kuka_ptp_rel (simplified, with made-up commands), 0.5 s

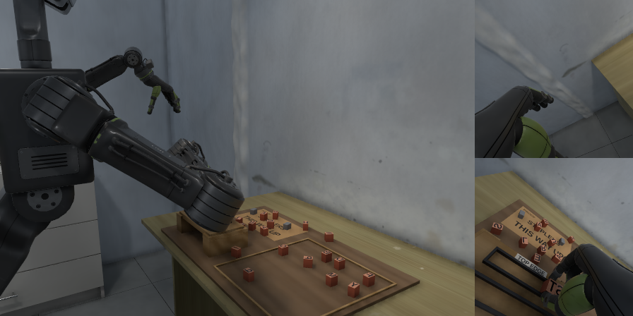R joints 51 33 -76 121 18 -91 78, 439 -71 95, 8 1 -100, 100 -1 8, 8, tips 16 30 125, 16 62 125, 6 45 63, -10 43 56, -22 41 51. L joints 84 79 -56 106 77 -85 29, 462 419 354, -1 0 -100, -100 -9 1, 96, tips 15 12 123, 21 -106 124, 4 -106 125, -13 -107 122, -28 -104 102. Torso joints 407. Base. Camera -33 -952 462, 50 84 -20, 86 -52 -1

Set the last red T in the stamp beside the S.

R: PTP_REL {A1 -0.12, A2 -0.01, A3 -0.03, A4 0.00, A5 -0.13, A6 0.03, A7 0.03}
R: GRIP(12.1)
R: SET_thumb({thumb_x -1.1, thumb_y -12.7, thumb_z 2.4})
R: SET_index({index_x -1.5, index_y 12.0, index_z 3.3})
